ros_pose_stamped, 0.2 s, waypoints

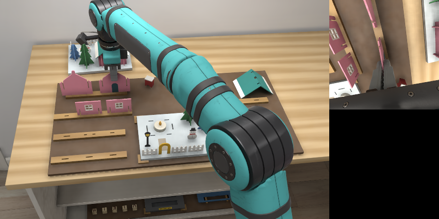R 694 582 88, 0 0 -100, 95 30 0, 2. Camera -107 299 841, 67 10 -73, 18 -98 3
pose: {position: {x: 0.6938, y: 0.5825, z: 0.0881}, orientation: {x: 0.590, y: 0.807, z: 0.001, w: 0.001}}
gripper: {position: 0.0022}

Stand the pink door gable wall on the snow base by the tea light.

pose: {position: {x: 0.6937, y: 0.5819, z: 0.0952}, orientation: {x: 0.590, y: 0.807, z: 0.002, w: 0.001}}
gripper: {position: 0.0000}
